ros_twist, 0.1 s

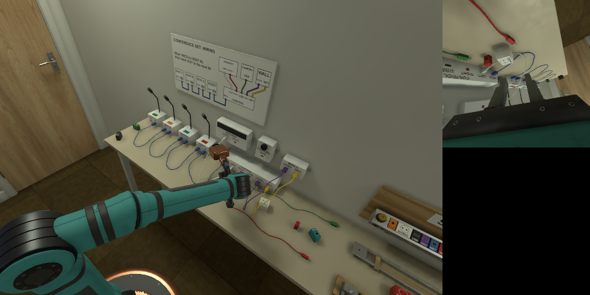R 624 89 131, 22 70 -68, -96 29 -1, 36. Base. Camera 180 -367 880, 53 54 -65, 74 -67 5

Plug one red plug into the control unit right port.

twist: {linear: {x: -0.001, y: 0.003, z: -0.118}, angular: {x: 0.00, y: 0.00, z: 0.00}}
gripper: {position: 0.036}
cmd_vel: {linear: {x: 0.000, y: 0.000}, angular: {z: 0.00}}
